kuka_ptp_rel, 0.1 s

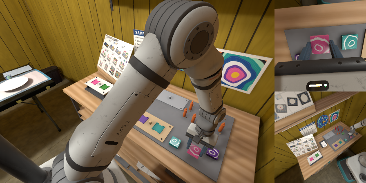R joints 13 35 115 -8 38 -21, 487 -117 67, -16 -5 -99, -25 97 -1, 48. Torso joints 557. Camera 114 -206 660, 46 63 -63, 79 -61 -4

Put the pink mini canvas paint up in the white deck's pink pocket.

PTP_REL {A1 -2.68, A2 -0.92, A3 1.01, A4 0.98, A5 0.48, A6 4.35}
GRIP(42.8)
